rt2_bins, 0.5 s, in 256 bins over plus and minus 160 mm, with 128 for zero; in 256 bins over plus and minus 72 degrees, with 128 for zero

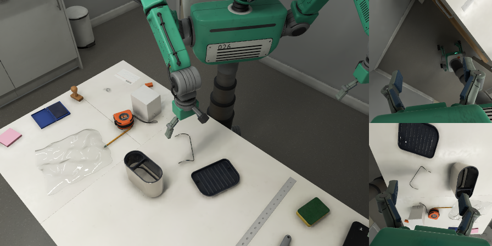R 495 -319 248, 0 1 -100, 36 -93 -1, 116. L 503 304 307, 0 0 -100, 0 -100 0, 116. Base. Camera 1159 -462 1039, -65 14 -75, 19 98 1

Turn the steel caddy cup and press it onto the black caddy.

0 145 47 95 128 127 146 0 128 127 128 128 128 128 0 128 128 128
